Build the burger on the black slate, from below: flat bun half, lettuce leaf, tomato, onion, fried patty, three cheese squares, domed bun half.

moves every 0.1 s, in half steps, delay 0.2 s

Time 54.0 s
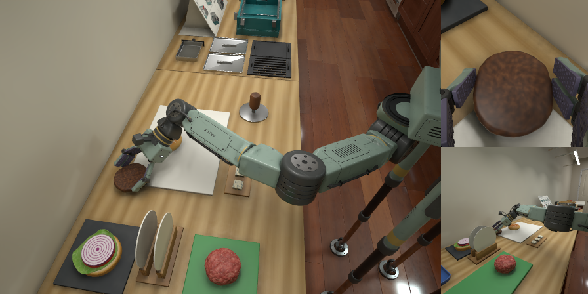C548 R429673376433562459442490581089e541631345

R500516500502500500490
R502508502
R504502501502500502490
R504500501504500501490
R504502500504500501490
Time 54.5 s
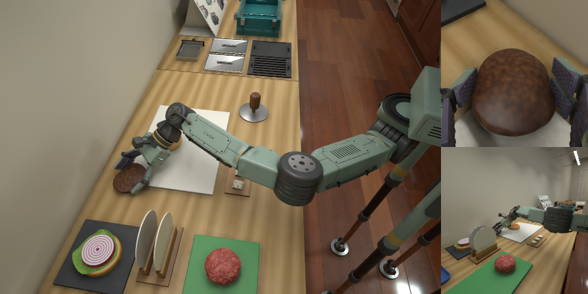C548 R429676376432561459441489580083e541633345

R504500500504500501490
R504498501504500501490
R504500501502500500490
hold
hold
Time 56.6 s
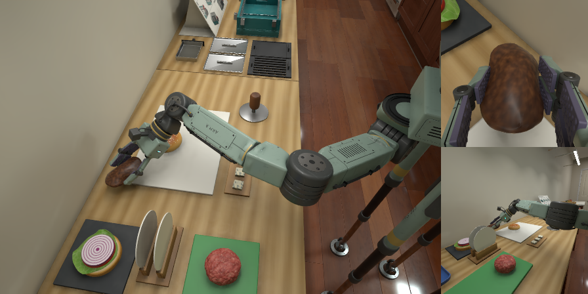C548 R430664374431561461441485580057e544628343

R497496476500494500500
R496492454498486502500
R495488440498480502500
R492486422498474502500
R493486410497468504500
R492484402497464504500
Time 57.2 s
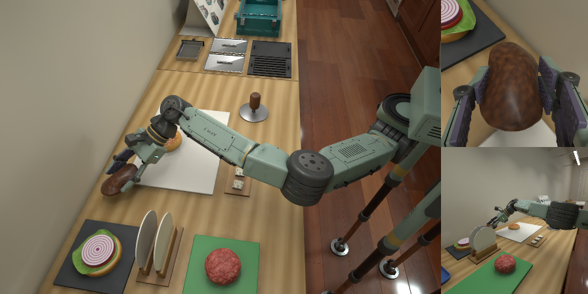C548 R429662365435560454434485574057e544628342

R490484406496466502500
R492486402494464503500
R492488404495466505500
R493490412497474504500
R493494424498482502500
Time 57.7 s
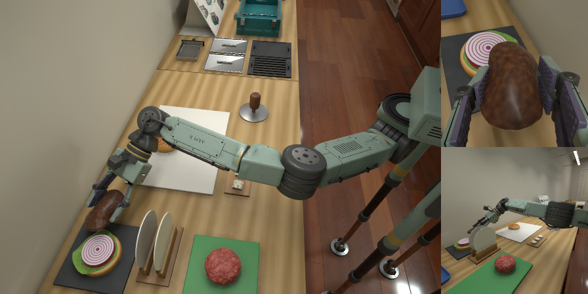C548 R426658339451557434415485550057e541628347

R495500444
R496508464498498500500
R498516480
R500524496
R500526500
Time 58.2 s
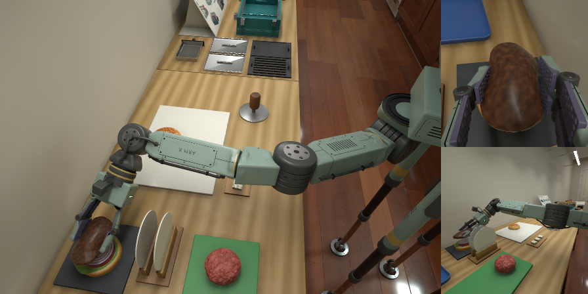C548 R425658320461555426408484536056e538631351

R500522500500500500510
R498514500500500498500
R498506500498500496519
R498502498498500496500
R498500498498500496516
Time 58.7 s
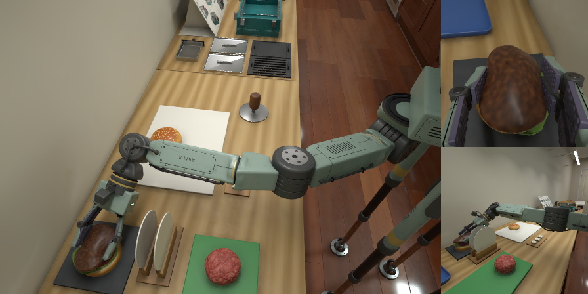C548 R425664319461555426408484537066e538633351

R498500498498500496500
R498502496498500496518
R497504494500500496500
R497506494500500496516
R495506495
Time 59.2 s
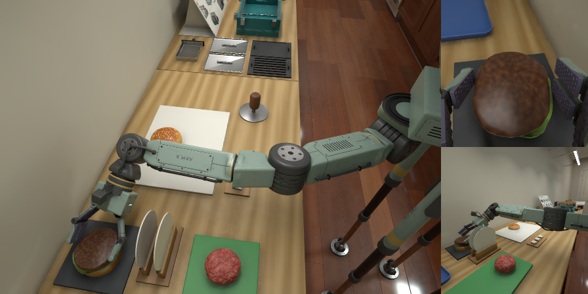C548 R424664319463555425408488537092e536634354

R495506495
hold
hold
R500500500
hold
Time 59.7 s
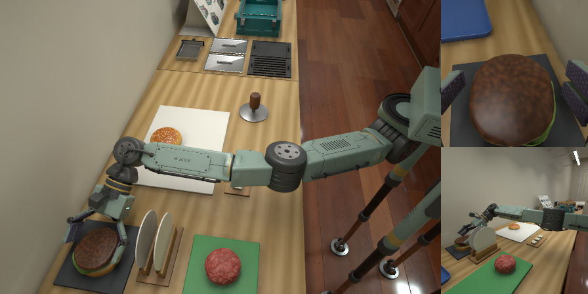C548 R423666317464555424407491537111e535635356

R500498500498502498500
R503488506500504498500
R506478517502508500500
R515472540502516500500
R522476560502522500500
R515486542502514500500e522492465
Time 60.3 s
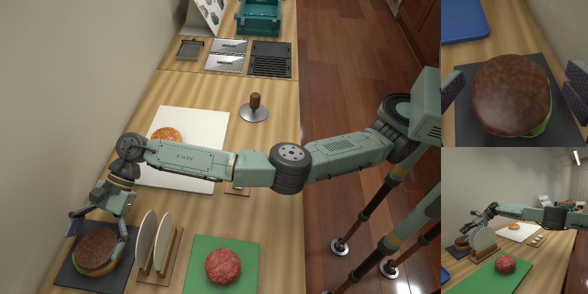C548 R424662320461555426409491542111e537633353

Re504520487
R500502502e496532497
R500500500500500500500e494540497
R506498517500508500460e506530483
R521496556502520498460e520516465
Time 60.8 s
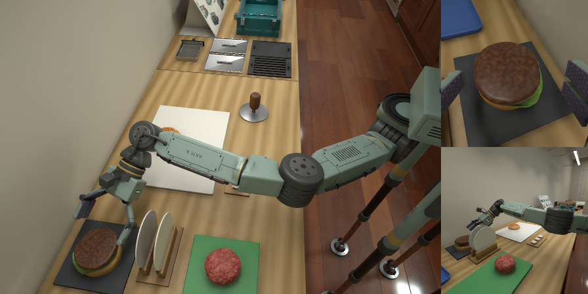C548 R427660328455556431413491549111e541633345

R531492587504530498460e531500456
R534494595504534498460e529496460
R538498592504536498460e528502462
R541502588504536498460
R550502580504536498460
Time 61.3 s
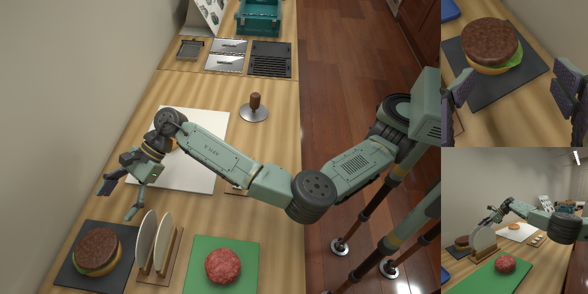C548 R434658346441558444427491568084e546637336

R561504569506534497500
R572506560506536497500
R579506549505536495500
R583506536503536496500
R588506527504536498500
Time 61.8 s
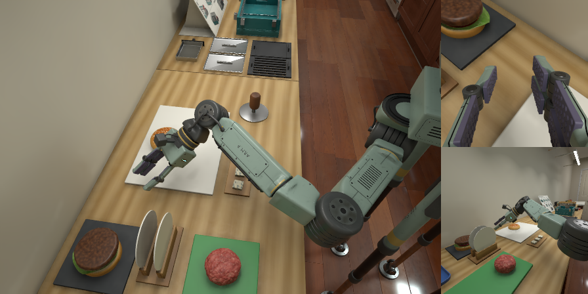C548 R450659366426560469454489588039e557640324

R591508519506536497500
R592508513505536495500
R596508508503536496500
R599508504503536496500
R600508498505536495500e608534464
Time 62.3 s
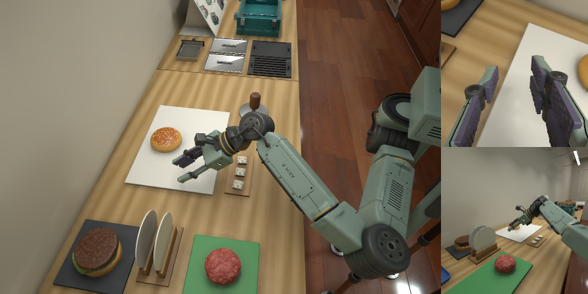C548 R475660372422563497485486598039e577647310

R604508493505536495500
R597506490506534497500
R586508491504530498500
R569506491504524498500
R548504494502516498500e545532502
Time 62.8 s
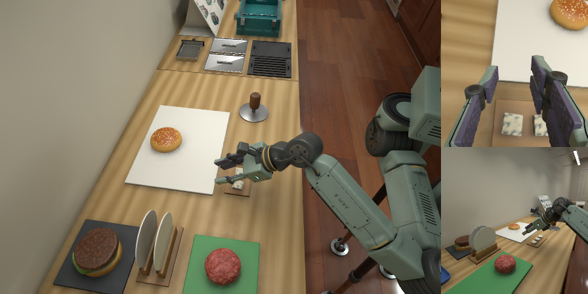C548 R502661370426563524516483597039e606657301

R528504497502508498500e521530503
Re502516504
hold
hold
hold
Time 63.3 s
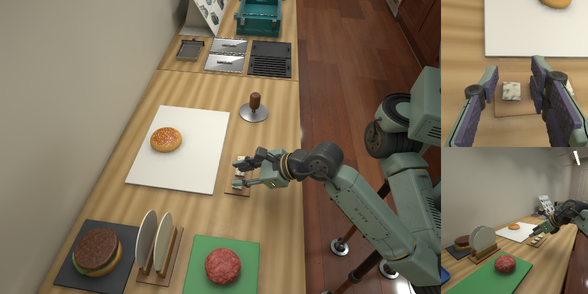C548 R511662369429564531526482595039e618666302

R500520500e497530506
R498540500500502500500e498552512
R498546502e496560519
R500540500e497562521
R500526500e500540514
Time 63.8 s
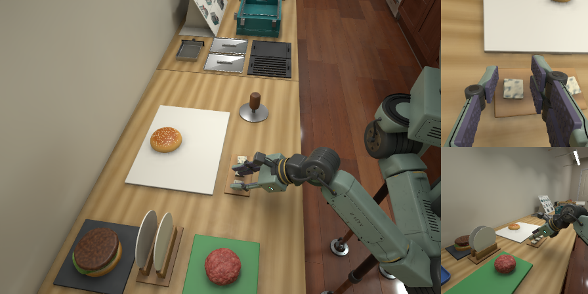C548 R510668369430564532526481595039e617672303

R500516500500500498494e499518506
R502504502
R502500504500500500491
R500498504
hold
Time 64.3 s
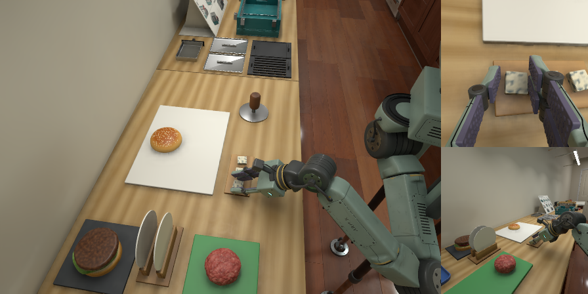C548 R511673370430564532526481595031e617681306

hold
R500500500500500500496
hold
R500498500
R500490500
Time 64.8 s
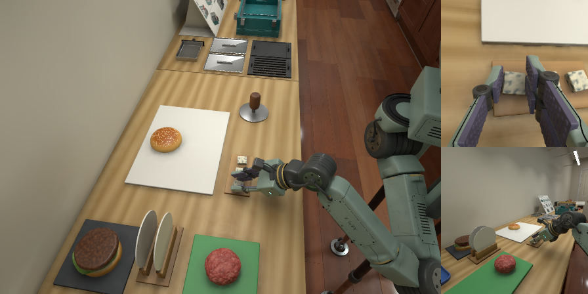C548 R511673370430564532526481595026e617681306

R500482500
R496468499
R491458495
R489464493
R487474494
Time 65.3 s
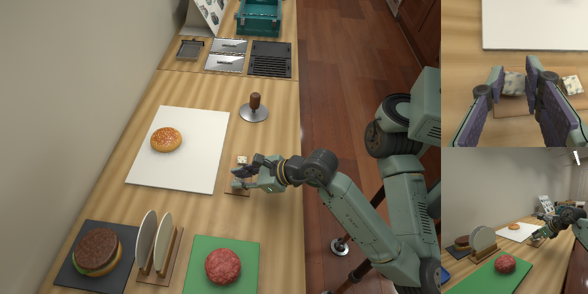C548 R510667370430564532526481595026e615678305

hold
R498496498
hold
hold
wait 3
R500502500
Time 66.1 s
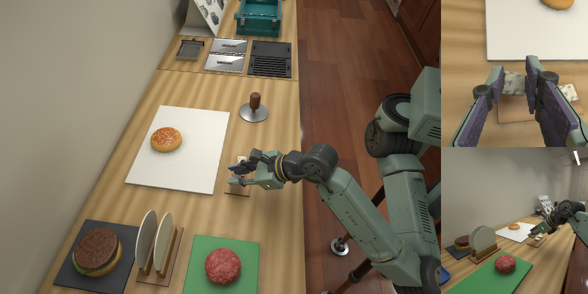C548 R508663369430564532526481595026e612673304

hold
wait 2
R488498499500496500500
R476496499500490500500
R458492499498482502500
R443488495498476502500
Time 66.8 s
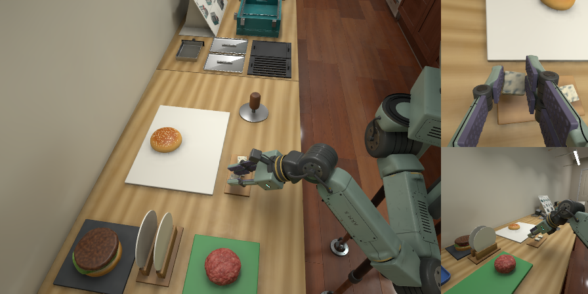C548 R507663369430564531525481595026e611673304

R433486494500470502500
R425486493500466504500
R422486492499464504500
R426486489499464504500
R428486487499462504500
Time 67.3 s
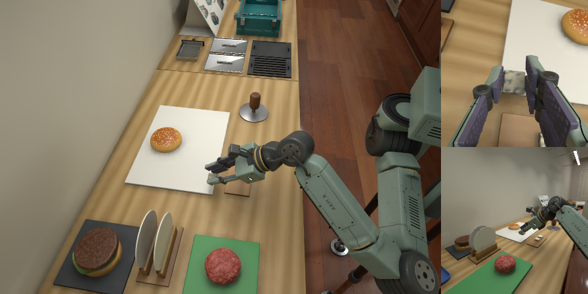C548 R491660367423563514503482598026e596664304

R432488486499462504500
R432486484499462504500
R433488482498464502500
R435490480498464502500
R435490478499464504500
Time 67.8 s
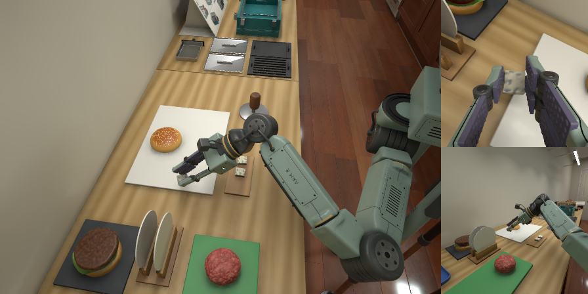C548 R472656364422561486470482594026e576653311

R434490474499464504500
R436490472499464504500
R438492467499464504500
R439492463499462504500
R440494459498462502500e452456554
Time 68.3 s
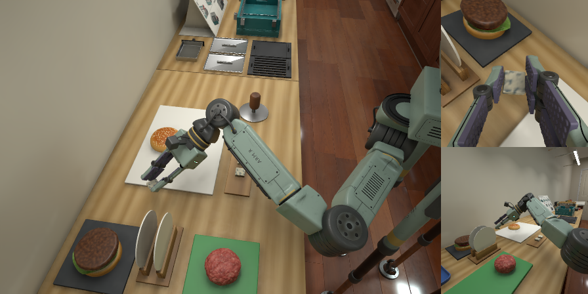C548 R454653357429559460441482579026e559646322

R444496455498464502500e458452554
R447496444499464504500e462466553
R448500436499466504500e461470557
R447500430499468504500e463474561
R449500428498472502500
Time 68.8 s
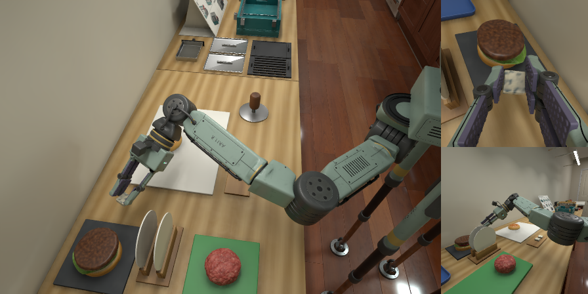C548 R438652345446556438418481554026e546637337

R446504426498482502500
R449508430
R458510441
R468514454
R480522472
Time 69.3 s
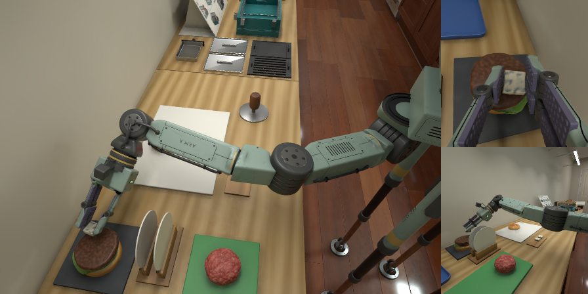C548 R423652326459555427409480536026e536634354

R490526487
R497526494
R500524498500500500509
R500516500
hold
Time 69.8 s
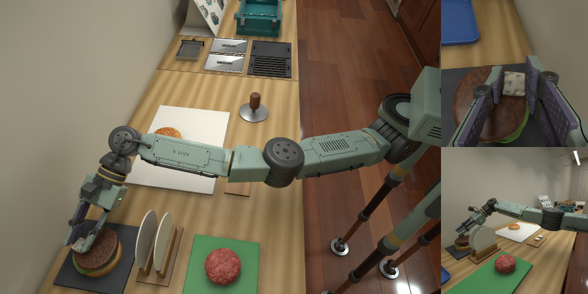C548 R419658320459555427409480537026e534637359

hold
hold
hold
R504488503500504500500
R512476513502510498505
R530470529502516498500
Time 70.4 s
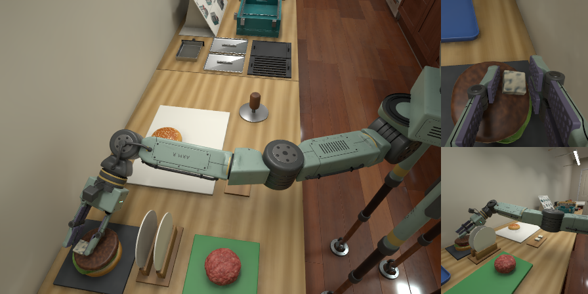C548 R419660320459555427409480536035e534638359

R546472547501522496500
R562480561501528494500
R571488572503532494500
R576496573503534494500
R576500573503536494500
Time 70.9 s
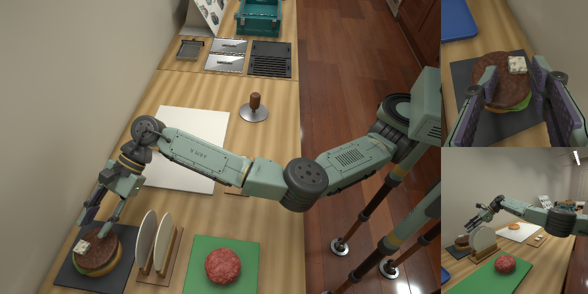C548 R428653330448556436416482552040e544634339

R575504569503536492500
R577506565503538492500
R578508559503536492500
R579512555505536491500
R581512552505536491500
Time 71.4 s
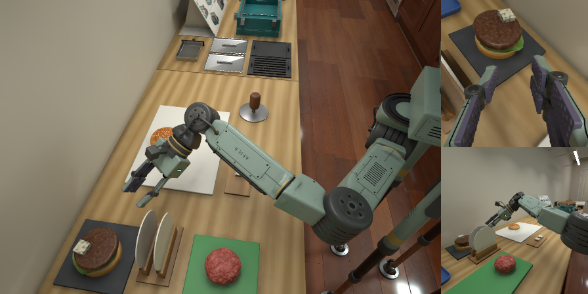C548 R449652349433560457438485577040e561635322

R585512550503538492500
R587514548503538492500
R588514545503536494500
R588514545503536494500
R590516543503536492500
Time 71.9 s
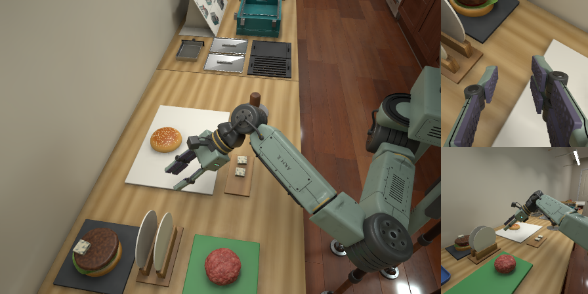C548 R472656363427566484467486593040e577640310

R594518541503536492500
R596518542503536494500
R592518539503532494500
R581514532503528494500
R559512523503520494500
